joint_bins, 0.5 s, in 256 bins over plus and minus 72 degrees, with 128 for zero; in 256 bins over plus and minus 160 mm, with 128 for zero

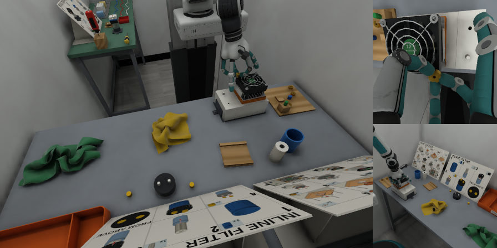R joints -5 9 144 39 18 114, 422 78 149, 20 21 -96, -80 -53 -28, 14, tips 0 -15 132, 90 -29 145, 9 11 131, -9 13 131, -89 -29 145. Torso joints 774. Base. Camera 979 -234 578, -64 9 -76, 20 98 -6

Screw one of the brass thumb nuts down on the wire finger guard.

128 128 128 129 128 215 0 128 126 130 128 128 128 129 130 130 127 129 129 128 128 128 128 128 128 128
